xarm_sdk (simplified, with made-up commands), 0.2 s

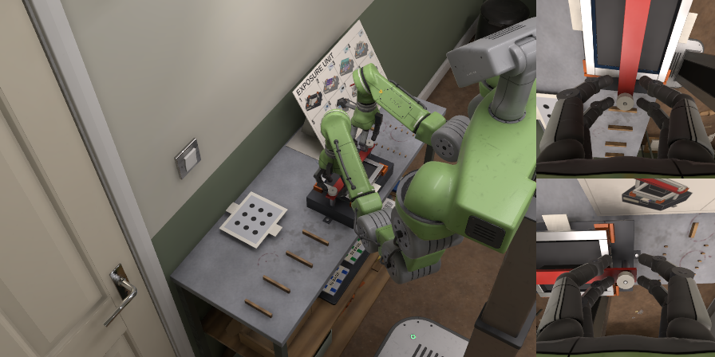R 472 -295 117, 0 -1 -100, 0 -100 1, 36, tips 18 -26 147, 18 26 147, -18 25 146, -18 -26 147. L 457 -89 118, 0 0 -100, -100 -9 0, 36, tips 19 26 147, 18 -26 147, -18 -25 146, -18 25 146. Base. Camera -134 942 1562, 41 -50 -76, -82 -56 -7
right.set_servo_cartesian([472.5, -295.1, 116.7, 179.7, 0.3, 0.1])
right.set_gripper_position(242)
right.move_thumb(18.1, -26.0, 146.5)
right.move_index(18.4, 25.8, 146.7)
right.move_middle(-18.4, 25.4, 146.1)
right.move_ring(-18.4, -26.0, 146.8)
left.set_servo_cartesian([456.7, -88.6, 117.9, 179.7, 0.2, -84.9])
left.set_gripper_position(243)
left.move_thumb(18.5, 26.0, 146.9)
left.move_index(18.4, -26.0, 146.8)
left.move_middle(-18.4, -25.2, 146.1)
left.move_ring(-18.4, 25.3, 146.4)
base.move(0.0, 0.0, 0.0)

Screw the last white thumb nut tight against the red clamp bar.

right.set_servo_cartesian([472.6, -295.3, 116.9, 179.7, 0.2, -0.2])
right.set_gripper_position(231)
right.move_thumb(18.1, -24.0, 146.5)
right.move_index(18.4, 23.4, 146.7)
right.move_middle(-18.4, 24.0, 146.7)
right.move_ring(-18.4, -23.5, 146.8)
left.set_servo_cartesian([456.7, -88.6, 118.1, 179.8, 0.1, -85.1])
left.set_gripper_position(231)
left.move_thumb(18.5, 23.6, 146.9)
left.move_index(18.4, -23.6, 146.7)
left.move_middle(-18.4, -23.4, 146.7)
left.move_ring(-18.4, 23.4, 146.9)
